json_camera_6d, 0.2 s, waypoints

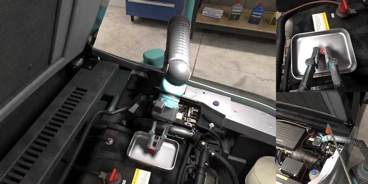R 51 164 702, -30 95 0, -91 -29 30, 13. Camera 1437, 0 -73 -69
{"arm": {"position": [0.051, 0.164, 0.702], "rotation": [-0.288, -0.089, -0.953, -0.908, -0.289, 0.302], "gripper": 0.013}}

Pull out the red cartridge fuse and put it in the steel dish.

{"arm": {"position": [0.051, 0.164, 0.702], "rotation": [-0.288, -0.088, -0.953, -0.908, -0.289, 0.302], "gripper": 0.036}}
